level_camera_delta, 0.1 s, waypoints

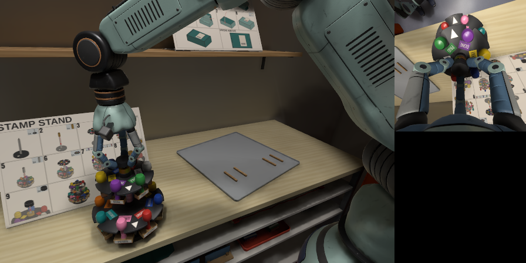R -179 273 421, 3 100 1, -95 3 32, 29, tips 0 -23 146, 19 11 146, -19 11 146. Base. Camera 493, 1 41 91, 100 -3 0

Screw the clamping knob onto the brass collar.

R500502500500579500486t500511496i485492493m515491492 B500500500
